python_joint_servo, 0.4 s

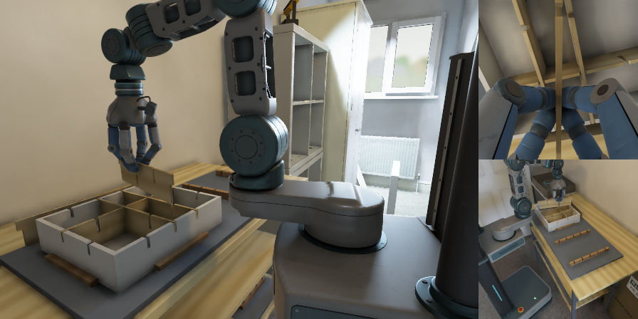R joints 3 3 -4 115 1 68 -22, 525 -46 1034, 1 -1 -100, 97 24 1, 6, tips 0 -12 156, 13 0 156, 0 13 157, -12 0 157. Torso joints 592. Base. Camera 128 502 1189, 24 -94 -23, -97 -25 -1
arm.servo_j([0.055, 0.059, -0.065, 2.011, 0.020, 1.187, -0.377])
arm.gripper.move(0.006)
arm.move_thumb(0.000, -0.012, 0.156)
arm.move_index(0.013, 0.000, 0.156)
arm.move_middle(0.000, 0.013, 0.157)
arm.move_ring(-0.012, 0.000, 0.157)
torso.move(0.592)
base.move(0.000, 0.000, 0.000)

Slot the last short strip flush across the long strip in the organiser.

arm.servo_j([-0.072, -0.037, 0.020, 1.939, 0.048, 1.133, -0.409])
arm.gripper.move(0.000)
arm.move_thumb(0.000, 0.009, 0.142)
arm.move_index(-0.021, 0.000, 0.131)
arm.move_middle(-0.001, -0.023, 0.129)
arm.move_ring(0.024, 0.001, 0.129)
